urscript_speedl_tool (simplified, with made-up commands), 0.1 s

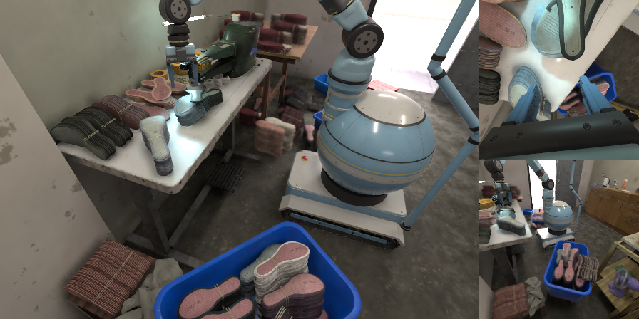R -190 413 839, 3 98 -21, 97 2 24, 68. Camera 1336, 0 68 73, 100 -1 0

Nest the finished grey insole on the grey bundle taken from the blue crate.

speedl(in_tool([0.173, 0.097, -0.042, 0.05, -0.11, 0.05]), a=5)
rq_move(69)
